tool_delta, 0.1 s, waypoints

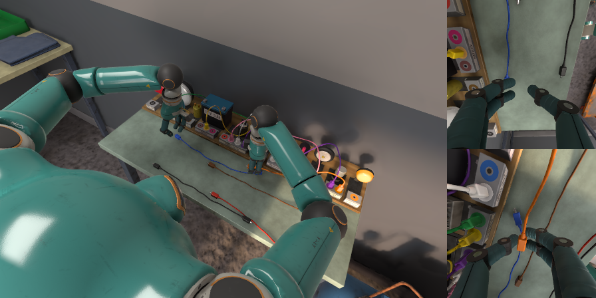R 137 677 483, 2 100 2, -10 2 -99, 7, tips 0 -12 144, 12 12 146, -12 13 146. L -151 626 597, -8 100 6, -59 0 -81, 19, tips 0 19 146, 12 -18 147, -12 -18 147. Base. Camera 729, 4 77 64, 100 -5 0

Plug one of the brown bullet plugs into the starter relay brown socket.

R520520466508504490493t500508497i500493497m500492497 L514499499501500500501t500500500i500500500m500500500 B500500500
